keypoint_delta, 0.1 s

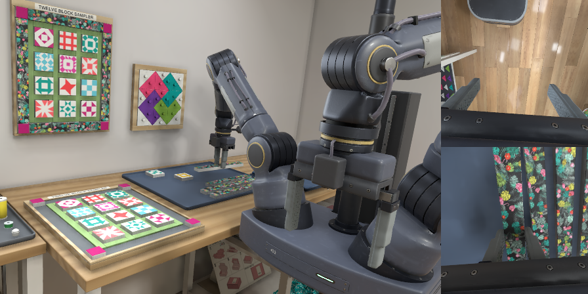R 31 349 1398, 0 100 0, 65 0 -76, 31. L 164 192 425, 0 100 0, 70 0 -71, 110. Base. Camera 421, 2 19 98, 100 -9 0

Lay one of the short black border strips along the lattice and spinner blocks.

R476481480510501500489500500 L500500500500500500500500500
